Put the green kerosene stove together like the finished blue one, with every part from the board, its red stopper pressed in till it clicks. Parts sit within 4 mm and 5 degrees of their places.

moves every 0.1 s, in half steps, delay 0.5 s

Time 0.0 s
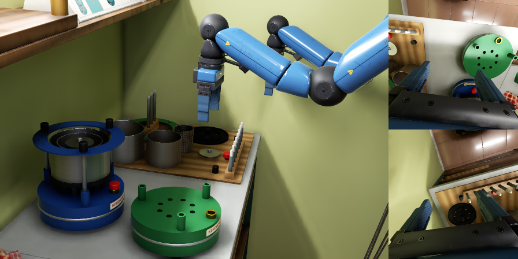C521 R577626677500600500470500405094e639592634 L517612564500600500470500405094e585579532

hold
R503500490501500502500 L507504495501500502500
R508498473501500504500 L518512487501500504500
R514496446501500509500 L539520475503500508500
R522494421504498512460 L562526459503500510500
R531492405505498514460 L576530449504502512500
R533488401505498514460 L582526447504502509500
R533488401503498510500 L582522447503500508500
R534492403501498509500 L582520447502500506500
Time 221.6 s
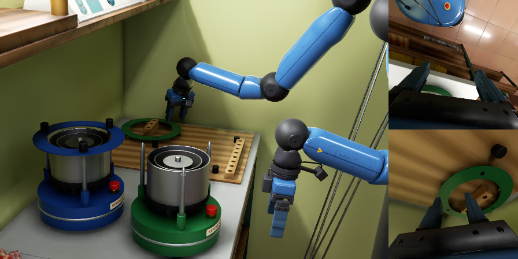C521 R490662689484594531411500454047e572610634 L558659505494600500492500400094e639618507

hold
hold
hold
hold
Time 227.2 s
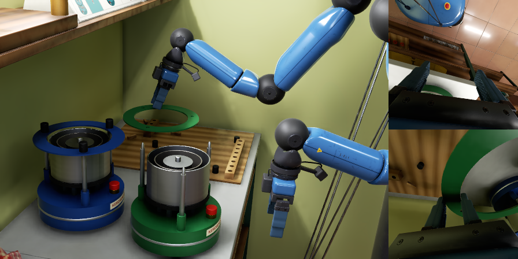C521 R475630630467594494522501402033e566608622 L558659505494600500492500400094e639618507

R503472393497468500500
R503474393497474500500
R505476393499478498500
R508476394499482498500
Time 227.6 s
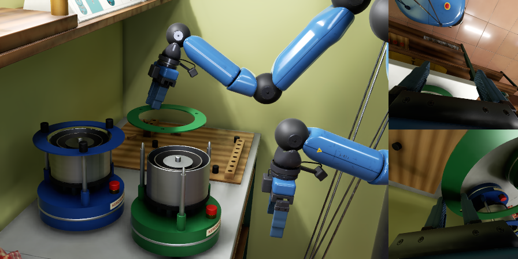C521 R474624611470594484548501412033e562606616 L558659505494600500492500400094e639618507

R511482394497490500500
R513486393
R517492395498504501500
R519496398500510500500
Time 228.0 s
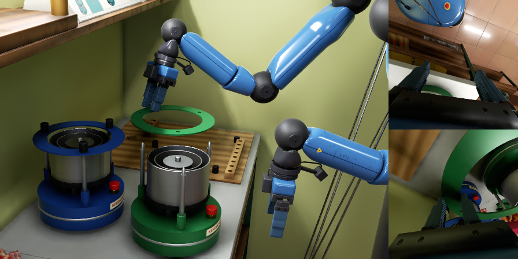C521 R474618588475594478567501426033e558603608 L558659505494600500492500400094e639618507

R518506414499516498500
R515516435497520500500
R511520463497514500500
R507520485
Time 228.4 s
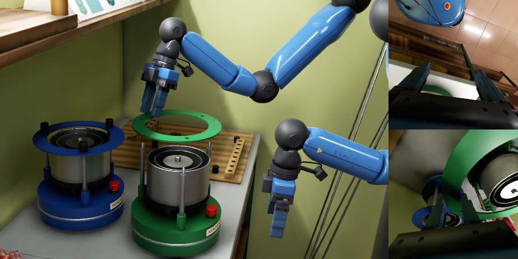C521 R477615564477594476573500432033e557600597 L558659505494600500492500400094e639618507

R502512499499502498500
hold
hold
hold
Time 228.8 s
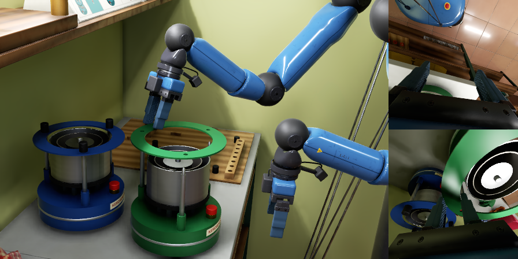C521 R480616545473594479565501424033e560599587 L558659505494600500492500400094e639618507

hold
hold
R500500500
R502502499497498500500
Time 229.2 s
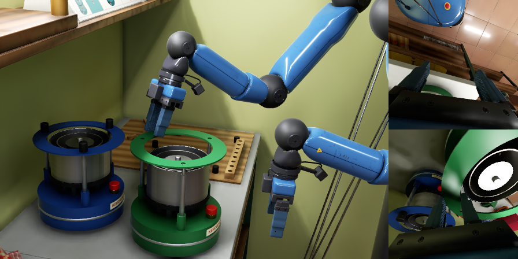C521 R481619543473594479562500422033e561600587 L558659505494600500492500400094e639618507

R502504499
R500506500
R500508500
R501508502
R503508500
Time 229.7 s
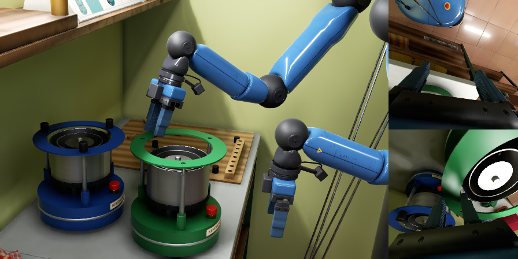C521 R481619543473594479563500422033e561600587 L558659505494600500492500400094e639618507

R502508499
R502508499
R500508500
R500508500
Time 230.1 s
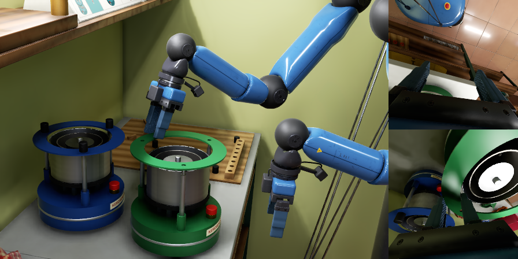C521 R481621543473594478563500422033e561600587 L558659505494600500492500400094e639618507

R501506502
hold
R500500500
hold
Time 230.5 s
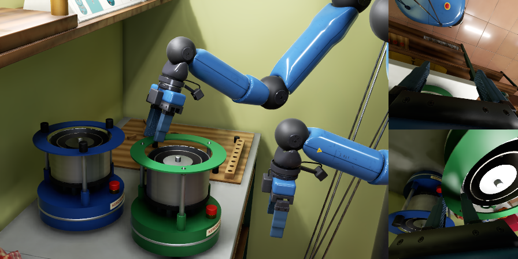C521 R481623543473594478563500422033e562601587 L558659505494600500492500400094e639618507

hold
hold
hold
R502498499500500500510
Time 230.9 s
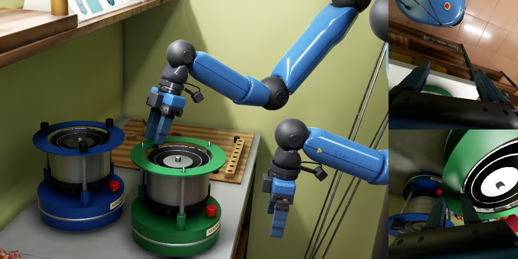C521 R481625543473594478563500422033e563602588 L558659505494600500492500400094e639618507

R502498499500500500506
hold
hold
R501500502
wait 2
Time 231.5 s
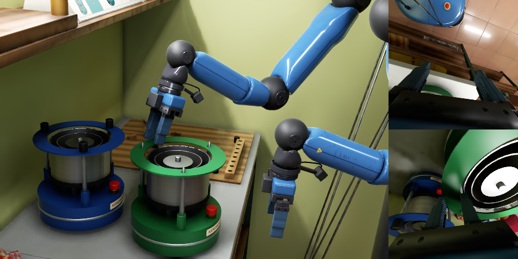C521 R481625543473594479563500422033e563601588 L558659505494600500492500400094e639618507

hold
hold
hold
R500484500
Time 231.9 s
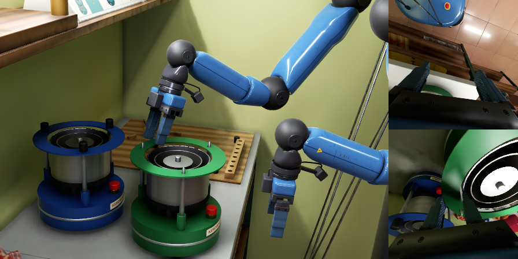C521 R481625543473594478563500422039e563601588 L558659505494600500492500400094e639618507

R502470503500502500500
R509466516500506500500
R518470536498512501500
R532482563500520503500
R544498584498526504500
R552518588498526504500
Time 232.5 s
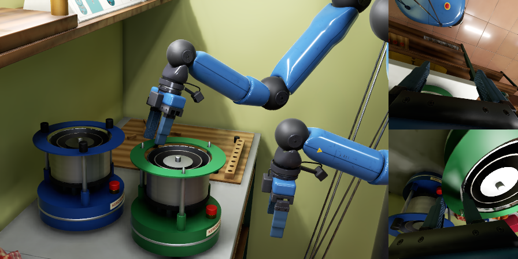C521 R481624543473594478563500422039e562601588 L558659505494600500492500400094e639618507

R552534588498524504500
R552546584500522503500
R550554577500522503500
R548560574500520503500
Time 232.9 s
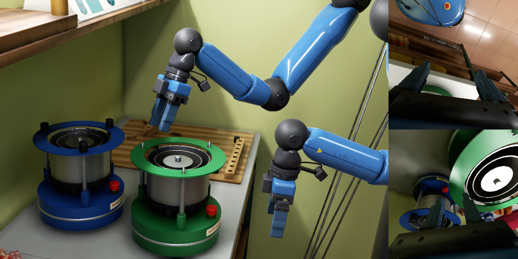C521 R486618553469593481554500416039e568607593 L558660505494600500492500400094e639618507

R548566571500520503500
R548568569498518504500
R547570567498518504500
R547570567501518504500
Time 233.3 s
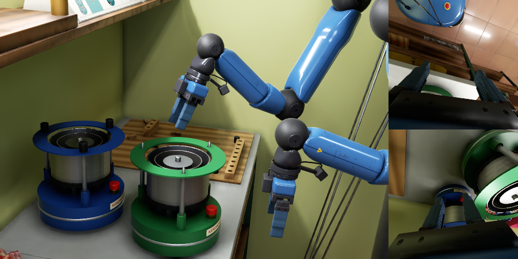C521 R496624570464592485539500408039e579615601 L558659505494600500492500400094e639618507

R549570566501518504500
R548570564499518506500
R547568563499520506500
R545564561501520504500
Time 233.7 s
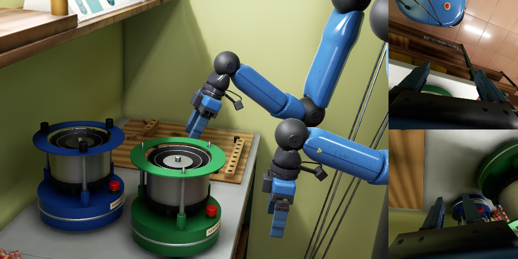C521 R506638586460591489525500403039e599622609 L558659505494600500492500400094e639618507

R539556556501516504500
R529540541501512504500
R517524525501508502500
R507510510501504502500
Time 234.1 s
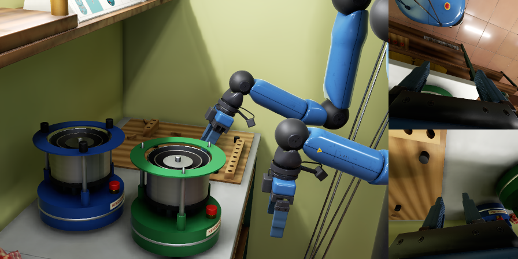C521 R517654601455589494512500401039e619624614 L558659505494600500492500400094e639618507

hold
R500498500
hold
R500502500
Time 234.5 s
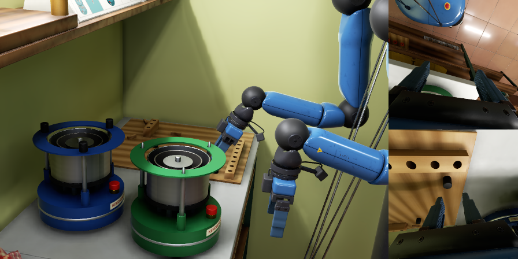C521 R525666612452588500499499400039e633622614 L558659505494600500492500400094e639618507

R500510500
R498522501
R498534501
R497538500502500499500
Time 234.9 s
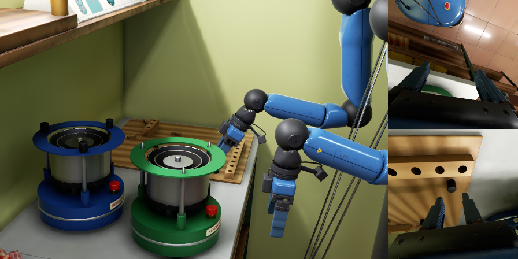C521 R526667613451587501498500400039e635622614 L558659505494600500492500400094e639618507

R500530500
R502520499
R502510499
hold
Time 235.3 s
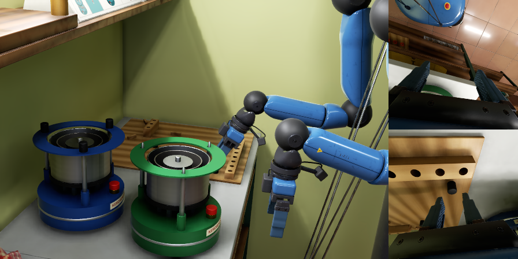C521 R526669614451587501498500400039e635622614 L558659505494600500492500400094e639618507

hold
R500500500500500500461
hold
hold
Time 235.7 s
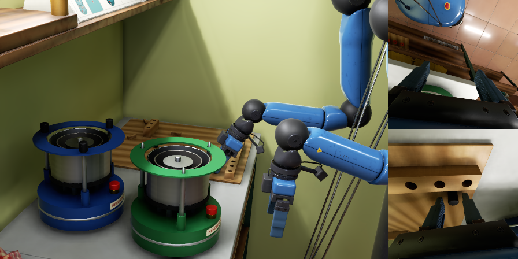C521 R526676614452588502498501400039e634622614 L558659505494600500492500400094e639618507

hold
hold
hold
hold
hold
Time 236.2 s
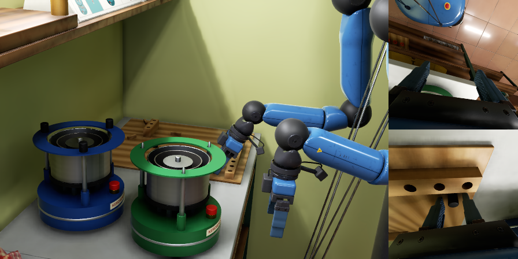C521 R526677614452588502498501400029e634622614 L558659505494600500492500400094e639618507

R500486500
R499472498
R491458487
R482446474500498500500
R471434459
R463428448500496500500
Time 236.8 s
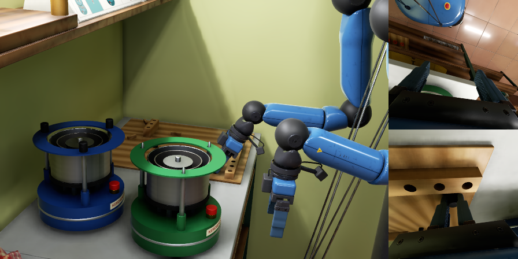C521 R526677614452588502498501400020e634622614 L558659505494600500492500400094e639618507

R458426441
R457428440497496500500
R458430437497494500500
R457430435
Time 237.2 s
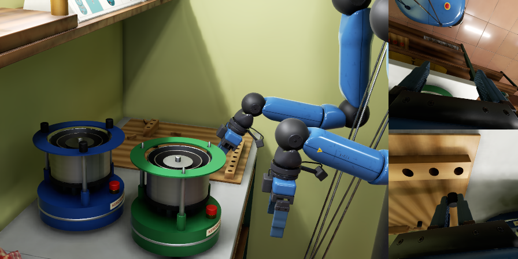C521 R524668611452588502498501400020e632622615 L558659505494600500492500400094e639618507

R455432434500496500500
R455434434500494500500
R454436432500494500500
R454438432500496500500
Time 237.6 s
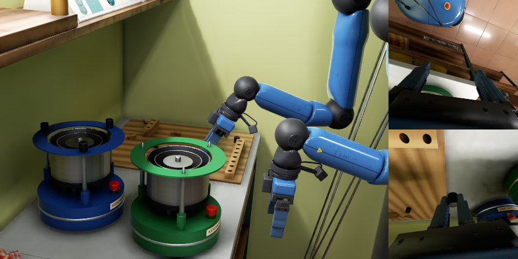C521 R515652598452588500501500400020e619624614 L558659505494600500492500400094e639618507

R453440430500496500500
R452442429498494501500
R451446427498494501500
R451450424500494500500
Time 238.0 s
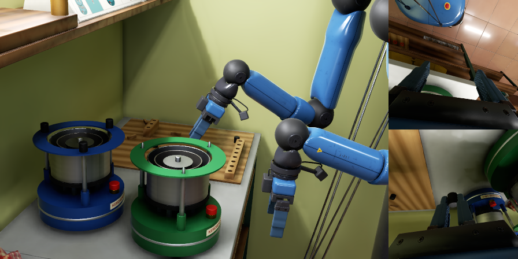C521 R506637584452588498504500400020e601622608 L558659505494600500492500400094e639618507

R449454421500492500500
R448460419498492501500
R448470416498492501500
R450482418498492501500
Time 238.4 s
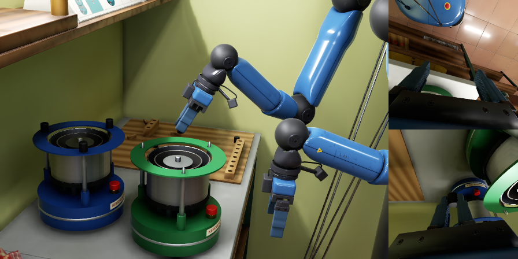C521 R494622566452588496509500400020e580614596 L558659505494600500492500400094e639618507

R458500430498492501500
R466516445500494500500
R481522469500496500500
R493522490
